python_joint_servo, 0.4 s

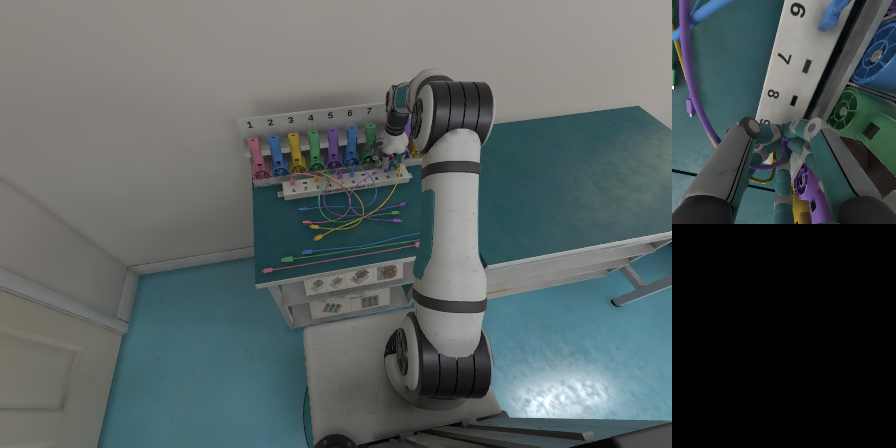R joints 11 47 76 0 57 23, 693 -127 58, 0 0 -100, 82 -57 0, 8, tips 0 -11 144, 11 -5 145, 6 8 144, -9 11 146, -9 -4 143. Torso joints 622. Base. Head -10 56. Camera 12 174 757, 55 -10 -83, -17 -99 0
arm.servo_j([0.200, 0.826, 1.326, 0.002, 0.991, 0.408])
arm.gripper.move(0.008)
arm.move_thumb(0.000, -0.011, 0.144)
arm.move_index(0.011, -0.005, 0.145)
arm.move_middle(0.006, 0.008, 0.144)
arm.move_ring(-0.009, 0.011, 0.146)
arm.move_little(-0.009, -0.004, 0.143)
torso.move(0.622)
base.move(0.000, 0.000, 0.000)
head.move(-0.172, 0.973)

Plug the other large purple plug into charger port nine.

arm.servo_j([0.200, 0.837, 1.326, 0.004, 0.981, 0.407])
arm.gripper.move(0.006)
arm.move_thumb(0.000, 0.004, 0.133)
arm.move_index(-0.014, 0.005, 0.126)
arm.move_middle(-0.008, -0.012, 0.126)
arm.move_ring(0.008, -0.012, 0.126)
arm.move_little(0.012, 0.004, 0.126)
